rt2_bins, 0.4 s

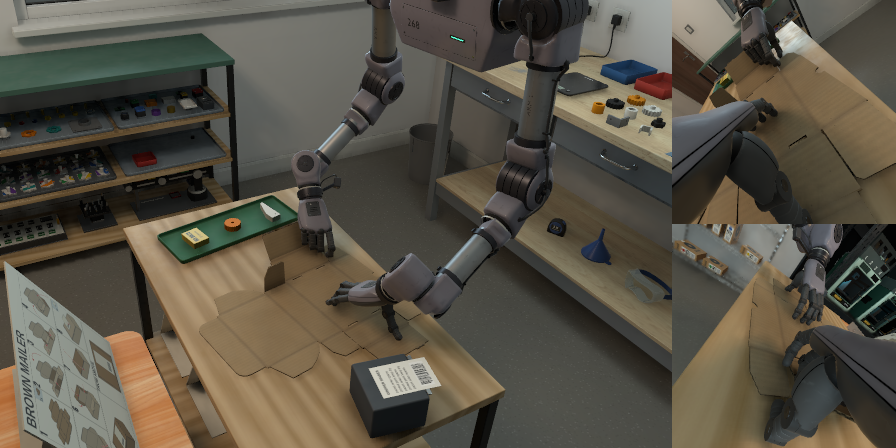R 240 -151 780, 5 11 -99, 42 90 12, 29, tips 16 17 108, 24 77 110, 5 44 74, -11 40 66, -27 37 59. L 313 113 776, 0 0 -100, -3 100 0, 96, tips 16 38 107, 29 -129 106, 5 -133 104, -19 -130 104, -44 -123 85. Base. Camera 1105 878 1742, -56 -63 -54, -77 64 4

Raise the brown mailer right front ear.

0 127 133 129 128 128 128 177 128 128 128 128 128 128 128 128 128 128 128 128 128 128 128 128 128 128 128 128 128 0 128 129 128 128 127 128 128 128 128 128 128 128 128 128 128 128 128 128
